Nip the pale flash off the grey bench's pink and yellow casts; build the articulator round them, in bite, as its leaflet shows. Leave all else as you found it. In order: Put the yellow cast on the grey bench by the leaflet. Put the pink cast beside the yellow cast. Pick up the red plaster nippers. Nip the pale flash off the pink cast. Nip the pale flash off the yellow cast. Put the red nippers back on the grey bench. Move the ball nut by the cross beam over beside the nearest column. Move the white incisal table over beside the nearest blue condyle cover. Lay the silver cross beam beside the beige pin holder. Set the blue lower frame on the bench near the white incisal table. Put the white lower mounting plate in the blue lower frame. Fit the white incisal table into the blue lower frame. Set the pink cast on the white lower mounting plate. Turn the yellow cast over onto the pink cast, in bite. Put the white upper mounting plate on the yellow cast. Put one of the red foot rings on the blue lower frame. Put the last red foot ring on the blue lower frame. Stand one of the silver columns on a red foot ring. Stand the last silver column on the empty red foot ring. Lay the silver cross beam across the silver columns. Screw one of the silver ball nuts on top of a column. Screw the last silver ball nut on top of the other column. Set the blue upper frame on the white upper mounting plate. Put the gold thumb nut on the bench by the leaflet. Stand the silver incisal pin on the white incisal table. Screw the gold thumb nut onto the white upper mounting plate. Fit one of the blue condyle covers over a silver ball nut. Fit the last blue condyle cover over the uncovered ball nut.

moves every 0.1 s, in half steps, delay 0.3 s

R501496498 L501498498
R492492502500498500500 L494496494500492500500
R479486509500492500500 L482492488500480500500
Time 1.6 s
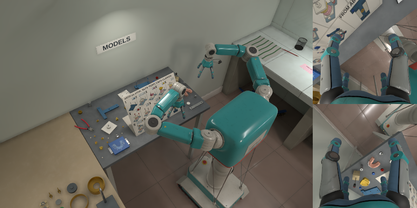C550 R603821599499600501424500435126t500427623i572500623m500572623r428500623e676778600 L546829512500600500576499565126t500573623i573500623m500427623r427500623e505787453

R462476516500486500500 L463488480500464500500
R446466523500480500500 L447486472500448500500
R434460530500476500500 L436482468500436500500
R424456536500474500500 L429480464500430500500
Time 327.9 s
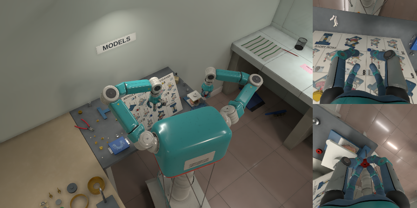C550 R601838556500600500537500407017t500485623i515500623m500515623r485500623e672792543 L510823515501600500493500400038t500526623i526500623m500474623r474500623e445758482

R501504494i491503496m499491496r509503496
R502512492i491503496m499490496r509503496
R502520492i491503496m499490496r509503496
R503522495i491503496m499491496r509503496
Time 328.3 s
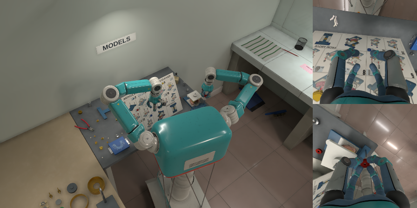C550 R601839556500600500537500407017t500485623i515500623m500515623r485500623e672792543 L510823515501600500493500400038t500526623i526500623m500474623r474500623e445758482

R502520496i491503496m499491496r509503496
R501516498i491503496m499491496r509503496
R499510497i491502496m499491496r509503496
R501504498i491502496m499491496r509503496
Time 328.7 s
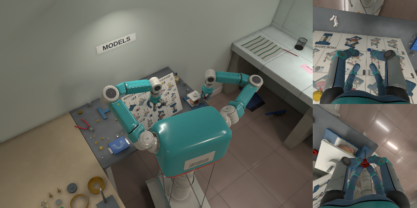C550 R601843555500600500537500407017t500485623i516500623m500515623r485500623e673793542 L510823515501600500493500400038t500526623i526500623m500474623r474500623e445758482

R501500498i491502495m499491495r510503495
Ri491502496m499491496r509503496
Ri491502496m499491496r509502496
Ri491502496m499491496r509502496
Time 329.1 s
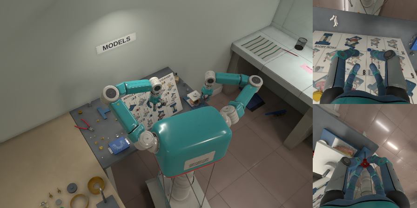C550 R601846555500600500537500407017t500485623i516500623m500515623r485500623e673795542 L510823515501600500493500400038t500526623i526500623m500474623r474500623e445758482

R500500500i491502496m499491496r509502496
R500512500i491502496m499491496r509502496
R501524498i491502496m499491496r509502496
R501532498i491502496m499491496r509502496
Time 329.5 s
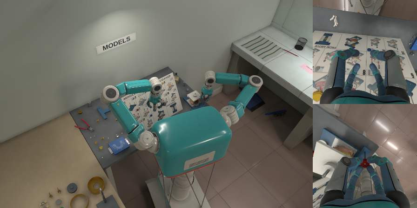C550 R601846555500600500537500407017t500485623i516500623m500515623r485500623e673795542 L510823515501600500493500400038t500526623i526500623m500474623r474500623e445758482

R501538498i491502496m499491496r509502496
R499540497i491502496m499491496r509502496
R501538498i491502496m499490496r509502496
R501530498i491502496m499490496r510502496
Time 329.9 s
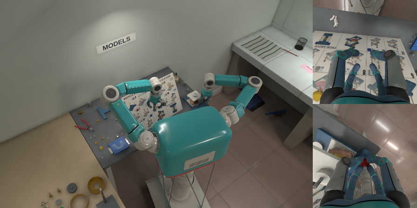C550 R601852555500600500537500407017t500485623i516500623m500515623r485500623e673797542 L510823515501600500493500400038t500526623i526500623m500474623r474500623e445758482

R501520498i491502496m499491496r509502496
R500512500i491502496m499491496r509502496
R500506500i491502496m499491496r509502496
Ri491502496m499491495r509502496
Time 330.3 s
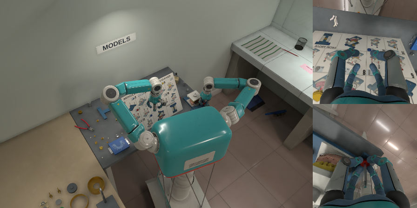C550 R601860555499600500537500407017t500485623i516500623m500515623r485500623e673801543 L510823515501600500493500400038t500526623i526500623m500474623r474500623e445758482

Ri491502496m499491495r509502496
Ri491502496m499491496r509502496
Ri491502496m499491496r509502496
Rt500503499i493502497m499494497r506502497
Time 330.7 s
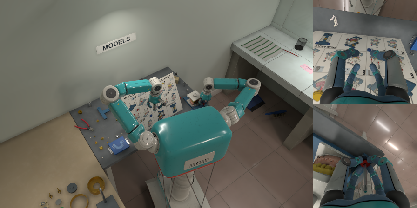C550 R601861555499600500537500407017t500485623i516500623m500515623r485500623e673802543 L510823515501600500493500400038t500526623i526500623m500474623r474500623e445758482

Rt500501500i498500499m500498499r502500499
R500500500t500499500i501500500m500501500r499500500
Rt500497500i503500500m500502500r498500500
R501496498t500496500i504500500m500503500r496500500
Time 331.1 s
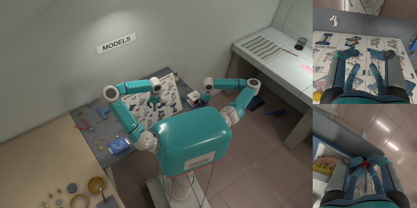C550 R601861555499600500537500407017t500485623i516500623m500516623r485500623e673802543 L510823515501600500493500400038t500526623i526500623m500474623r474500623e445758482

R501480498t500495500i505500500m500505500r495500500
R501458498r495500500
R499434497
R499416497
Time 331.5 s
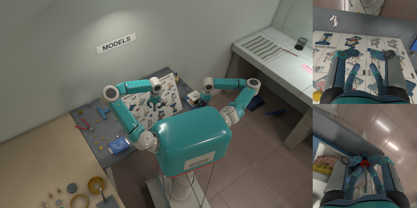C550 R601860555499600500537500407023t500481623i519500623m500518623r482500623e673802543 L510823515501600500493500400038t500526623i526500623m500474623r474500623e445758482

R497402501
R489398503500502500500
R466408513496504503500e464466524
R441428525494508506500e445484539
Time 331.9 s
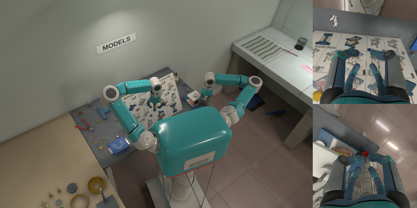C550 R601845555499600500537501407029t500479623i522500623m500521623r478500623e673796542 L510823515501600500493500400038t500526623i526500623m500474623r474500623e445758482

R420464534493510508500e429506548
R409500538491510509500e422522549
R408524539492510507500e423524542
R412540537493510508500e427534534
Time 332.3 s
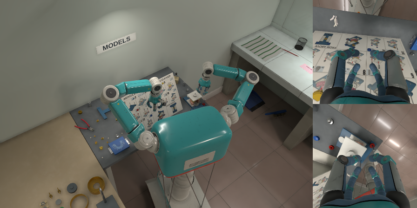C550 R592828559496600498533499406029t500479623i522500623m500522623r478500623e666790547 L510823515501600500493500400038t500526623i526500623m500474623r474500623e445757482

R416550534493512508500e428538527
R423554533493512508500
R436552527493508508500
R448548520494506506500
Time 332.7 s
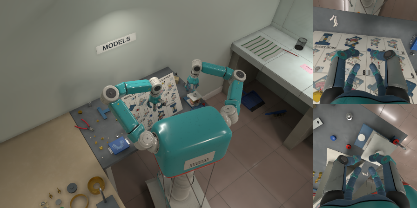C550 R572835567491599492526494404029t500479623i522500623m500522623r478500623e648795556 L510823515501600500493500400038t500526623i526500623m500474623r474500623e445758482

R465538515497506505500
R479530509498506504500
R491518504
R496508500
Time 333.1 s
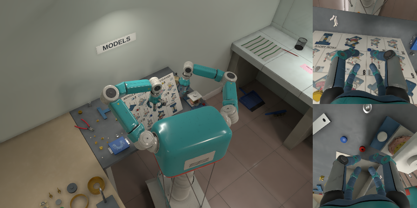C550 R558846573486598487520490403030t500479623i522500623m500522623r478500623e636803560 L510823515501600500493500400038t500526623i526500623m500474623r474500623e445757482

R499502497
hold
hold
hold
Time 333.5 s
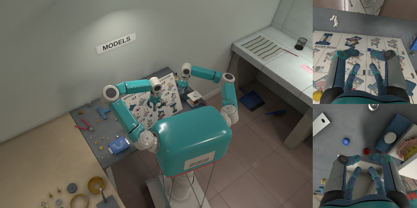C550 R556850574484598487518490402030t500479623i522500623m500522623r478500623e634806560 L510823515501600500493500400038t500526623i526500623m500474623r474500623e445757482

hold
R499506493t500506499i496500500m500496500r504500500
R498516487t500506499
R499524486t500505500i496500500m500496500r504500500
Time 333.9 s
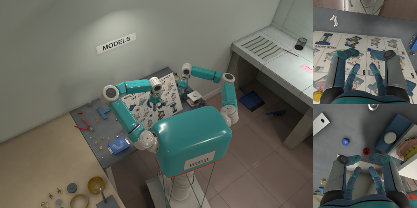C550 R556850574484598487518490402030t500479623i522500623m500522623r478500623e634806560 L510823515501600500493500400038t500526623i526500623m500474623r474500623e445757482

R498526487t500504500i495500500m500495500r504500500
R496524491t500504500i495500500r504500500
R496520495t500504500i495500500m500495500r504500500
R499514497t500504500i495500500m500495500r504500500
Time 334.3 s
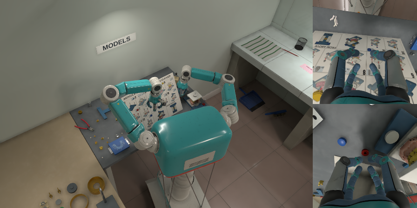C550 R556854572484598487518490402020t500484623i518500623m500518623r482500623e634808560 L510823515501600500493500400038t500526623i526500623m500474623r474500623e445757482

R499508497t500504500i495500500m500495500r504500500
R499502497t500504500i495500500m500495500r505500500
R501502498t500504500i495500500m500495500r505500500
R501502498t500504500i495500500m500495500r505500500
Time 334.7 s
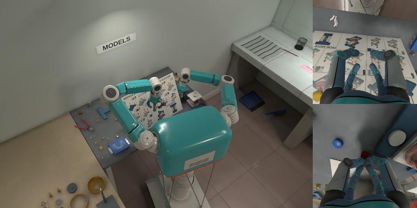C550 R555859571484598487518490402010t500489623i512500623m500513623r486500623e634811559 L510823515501600500493500400038t500526623i526500623m500474623r474500623e445757482

R501502498t500505500i494500500m500494500r505500500
R501502498i494500499m500494499r506500500
R500504500t500503499i495500498m500496499r505500499
R500504500t500506497i490500495m500491496r508500496
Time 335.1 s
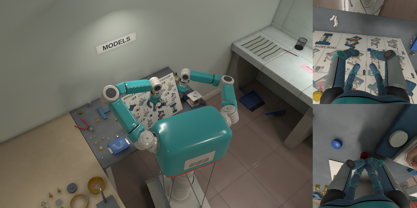C550 R555860571484598487518490402002t500493624i509500624m500508624r491500624e634812559 L510823515501600500493500400038t500526623i526500623m500474623r474500623e445757482

R501504498i490500495m500491495r509500495
hold
Rt500506497r508500496
hold
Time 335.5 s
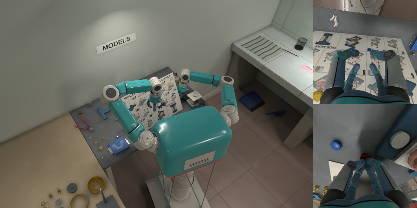C550 R555861571484598487518490402000t500494624i507500625m500507625r492500624e634812559 L510823515501600500493500400038t500526623i526500623m500474623r474500623e445757482

hold
R501502503i492500496
R502502508r507500496
R506502514t500505497m500492496
R507502520
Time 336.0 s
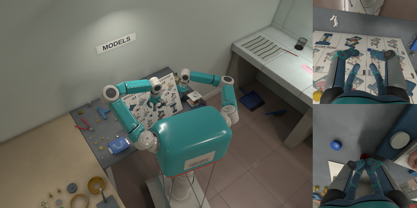C550 R555861571484598487518490402000t500494624i507500624m500506624r492500624e634812559 L510823515501600500493500400038t500526623i526500623m500474623r474500623e445757482

R508502523
R507502520t500505497i493500496m500493496
R508502515t500508495i488500493m500488493r512500493
R505502512t500509494i486500492m500486491r513500492
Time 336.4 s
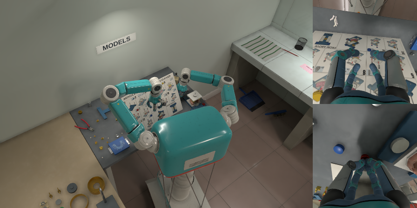C550 R555861574484598487518490402000t500494624i507500624m500507624r492500624e634812559 L510823515501600500493500400038t500526623i526500623m500474623r474500623e445757482

Rt500510494i485500491m500485491r515500491
R503500504t500511494i484500490m500484490r515500491
R502500501t500508496i488500493m500488493r511500494
Ri488500494m500489494
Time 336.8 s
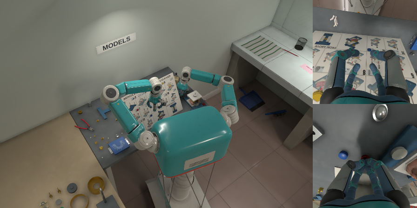C550 R557861578484598487518490402000t500494623i506500624m500506624r493500624e633812559 L510823515501600500493500400038t500526623i526500623m500474623r474500623e446757482

Rt500508496
Rt500509495i486500493m500487493r512500493
Rt500510495i485500492m500486492r513500493
R504502502t500511494i484500491m500484491r515500492
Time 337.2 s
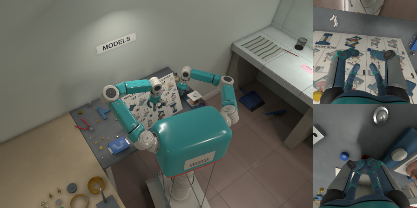C550 R557861578484598487518490402000t500494624i506500624m500506624r493500624e633812559 L510823515501600500493500400038t500526623i526500623m500474623r474500623e445757482

R506504506t500512494i482500490m500483490r516500491
R509504512t500513493i481500489m500482489r517500490
R511504513t500514492i480500488m500481488r518500488
R509504512t500514491i479500486m500479486r520500487
Rt500515490i478500485m500478485r521500486
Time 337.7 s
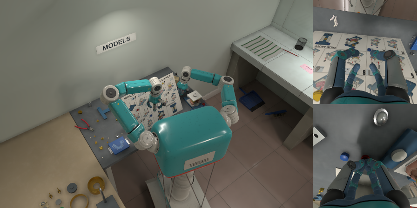C550 R557861579484598487518490402000t500495624i506500624m500506624r493500624e633812559 L510823515501600500493500400038t500526623i526500623m500474623r474500623e445757482

R504504502t500516490i477500484m500477484r522500485
Rt500517489i476500483m500476483r523500484
Ri475500482m500475482r524500483
Rt500518488i474500481m500474481r525500482
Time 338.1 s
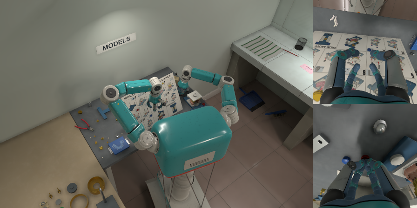C550 R558861582484598487518490402000t500495624i506500624m500506624r493500624e634812559 L510823515501600500493500400038t500526623i526500623m500474623r474500623e445757482

R503500499
R503488499t500510493i483500488m500484488r515500489
R503472499t500493498i503500496m500503496r497500497
R497460496504504493500t500483500i517500499m500518499r483500500
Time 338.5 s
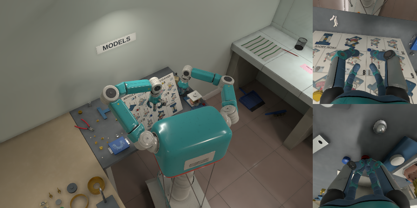C550 R558861582484598487518490402000t500495624i506500624m500506624r494500623e634812559 L510823515501600500493500400038t500526623i526500623m500474623r474500623e445757482

R493458492509508487500t500482500i518500499m500518500r483500500e483462507
R491464488513510484500i515500502e478462506
R492468489513510484500i508500501m500508501e478474504
R493476492510508485500e478482502
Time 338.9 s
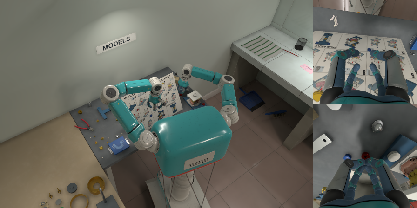C550 R559857582486598488517491402007t500489622i510500622m500510621r490500622e633809560 L510823515501600500493500400038t500526623i526500623m500474623r474500623e445757482

R495482493507506490500
R496488495506502494500
R499490497502502496500
hold
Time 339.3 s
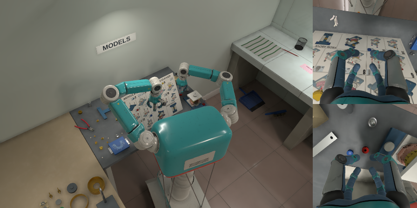C550 R557850580498600498509499400035t500476623i524500623m500524623r476500623e628802561 L510823515501600500493500400038t500526623i526500623m500474623r474500623e445757482

R501496498500500500500
hold
hold
hold
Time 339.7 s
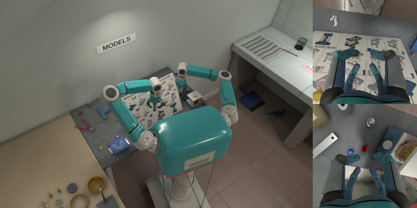C550 R557849579500600500507500400035t500476623i525500623m500524623r476500623e627801561 L510823515501600500493500400038t500526623i526500623m500474623r474500623e445757482

R504510502
R508522507
R511530508
R510534507
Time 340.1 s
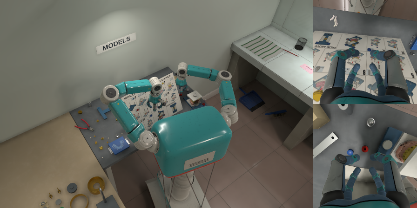C550 R557849579500600500508500400035t500476623i525500623m500525623r476500623e627801561 L510823515501600500493500400038t500526623i526500623m500474623r474500623e445757482

R508538507
R504538505
R502532501
R501524498
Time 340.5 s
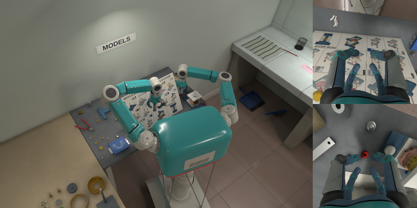C550 R558855581500600500508500400035t500476623i525500623m500525623r476500623e628805561 L510823515501600500493500400038t500526623i526500623m500474623r474500623e445757482

R501516498
R501510498
hold
hold
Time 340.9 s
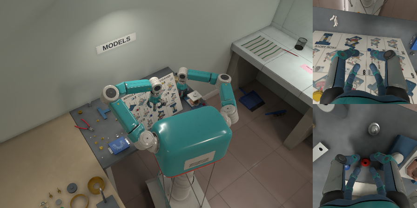C550 R559863582500600500508500400035t500476623i525500623m500525623r476500623e629809560 L510823515501600500493500400038t500526623i526500623m500474623r474500623e445757482

Rt500503500i496500500m500496500r503500500
Rt500504500
Ri495500500m500495500r504500500
Rt500504500i495500500m500495500r504500500
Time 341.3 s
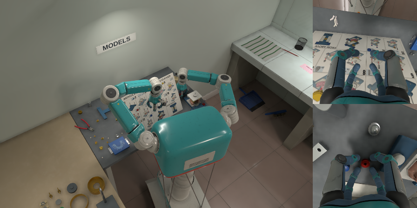C550 R559864582500600500508500400035t500476623i525500623m500525623r476500623e629809560 L510823515501600500493500400038t500526623i526500623m500474623r474500623e445757482

Rt500504500i495500500
Rt500504500i495500500m500495500r504500500
Rt500504500i495500500m500495500r504500500
Rt500504500i495500500m500495500r504500500
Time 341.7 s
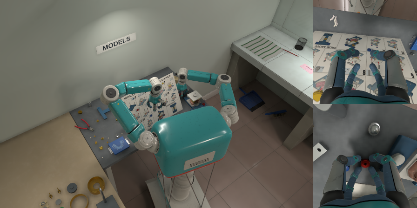C550 R559864582500600500508500400028t500479623i522500623m500521623r479500623e629809560 L510823515501600500493500400038t500526623i526500623m500474623r474500623e445757482

Rt500504500i495500500m500495500r504500500
Rt500501500i497500500m500499500r504500500
Rt500501499i498500499m500497499r501500499
Rt500505498i493500497m500492497r506500497
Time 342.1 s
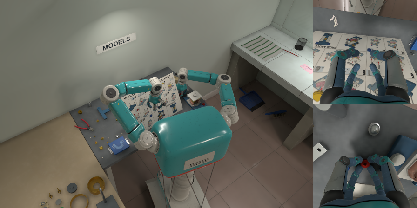C550 R559864582500600500508500400020t500484623i517500623m500517623r483500623e629809560 L510823515501600500493500400038t500526623i526500623m500474623r474500623e445757482

Rt500506497i491500496m500490496r508500496
Rm500491496
Rr507500497
hold
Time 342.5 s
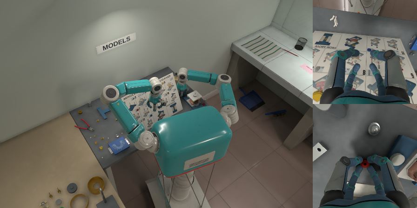C550 R559864582500600500508500400018t500484623i516500623m500516623r484500623e629809560 L510823515501600500493500400038t500526623i526500623m500474623r474500623e445757482

hold
R501488498
R501468498
R505440491500504500500
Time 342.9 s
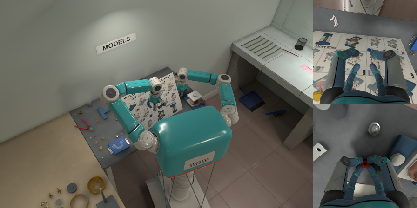C550 R559864582500600500508500400017t500485623i516500623m500515623r485500622e629809560 L510823515501600500493500400038t500526623i526500623m500474623r474500623e445757482

R509424480500510500500
R514426469502522501500
R519432460500532500500e529462497
R526440452500536500500
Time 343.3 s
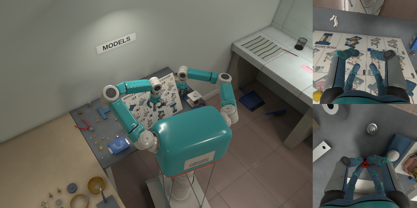C550 R559857581500600500507500400017t500485623i516500623m500515623r485500623e629806560 L510823515501600500493500400038t500526623i526500623m500474623r474500623e445757482

R528446447501538498500
R530452441501538498500
R531458437500538500500
R532466436500538500500
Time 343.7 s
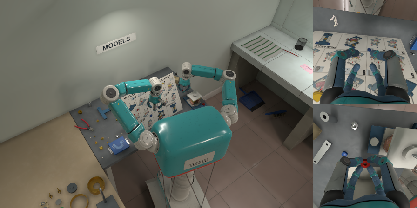C550 R563843574499600500485500401017t500485623i516500623m500515623r485500623e635798560 L510823515501600500493500400038t500526623i526500623m500474623r474500623e445757482

R533472434500538500500
R535482430500538500500
R534492432498538499500
R530508441498534499500
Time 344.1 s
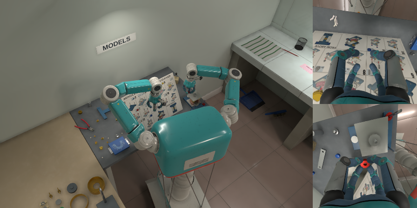C550 R570835560500600501458501409017t500485623i516500623m500515623r485500623e642793558 L510823515501600500493500400038t500526623i526500623m500474623r474500623e445757482

R522518455500528500500
R513524471500522500500
R508522486500516500500
R503516495500510500500
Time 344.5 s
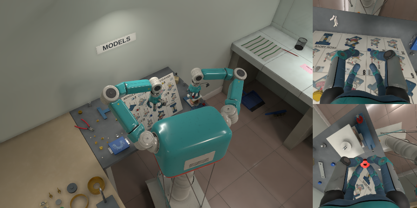C550 R577833546500600501435501424017t500485623i516500623m500515623r485500623e649791556 L510823515501600500493500400038t500526623i526500623m500474623r474500623e445757482

R501508498
R501502498498502499500
R501500498
R501498498500500500500
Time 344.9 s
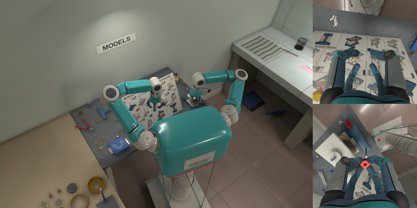C550 R579838543500600501426500433017t500485623i516500623m500515623r485500623e651793555 L510823515501600500493500400038t500526623i526500623m500474623r474500623e445757482

hold
hold
R502504496
R503514495
